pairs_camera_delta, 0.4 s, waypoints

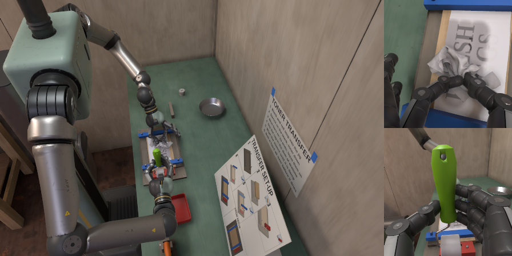R -132 135 1092, -18 -76 63, 98 -14 10, 15, tips 0 -18 144, 23 16 146, 0 16 146, -23 16 145. L -140 55 1372, 34 89 31, -93 37 -3, 0, tips 0 28 144, 23 -77 146, 0 14 138, -23 -78 145. Base. Camera 1108, -2 -67 -74

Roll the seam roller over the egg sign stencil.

R: position x=+0 y=+0 z=+0 grip=-15 thumb thumb_x=+0 thumb_y=+26 thumb_z=-13 index index_x=+0 index_y=-17 index_z=-7 middle middle_x=+0 middle_y=-12 middle_z=-4 ring ring_x=+0 ring_y=-17 ring_z=-8 | L: position x=-17 y=-4 z=+6 rotation rx=+0.3 ry=+0.0 rz=-0.1 thumb thumb_x=+0 thumb_y=-26 thumb_z=-10 index index_x=+0 index_y=+0 index_z=+0 middle middle_x=+0 middle_y=+24 middle_z=-21 ring ring_x=+0 ring_y=+1 ring_z=+0 | base forward=+0 left=+0 turn_left=+0.0
